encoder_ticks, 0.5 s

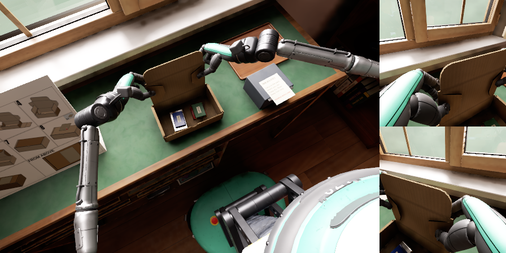R joints 41 37 -56 95 50 -36 50, 533 -9 915, -2 63 -78, 99 14 8, 1, tips 16 39 123, 22 57 124, 7 53 124, -10 43 56, -22 41 51. L joints 28 42 -30 89 81 -46 8, 544 151 918, -6 -63 -77, -97 21 -9, 0, tips 15 -39 123, 22 -55 124, 5 -51 124, -10 -43 56, -22 -42 51. Torso joints 326. Base. Camera 176 175 1476, 34 -12 -93, -45 -89 -5
2515,2466,1413,3133,2622,1641,2616,1,16,39,123,22,57,124,7,53,124,-10,43,56,-22,41,51,2365,2528,1705,3064,2966,1527,2143,0,15,-39,123,22,-55,124,5,-51,124,-10,-43,56,-22,-42,51,326,0,0,2048

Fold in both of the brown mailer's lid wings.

2514,2464,1412,3132,2622,1642,2615,5,15,37,123,23,59,124,3,55,124,-10,43,55,-21,41,52,2366,2527,1704,3064,2966,1527,2143,4,16,-37,123,23,-58,124,4,-54,124,-10,-44,55,-22,-42,51,326,0,0,2048
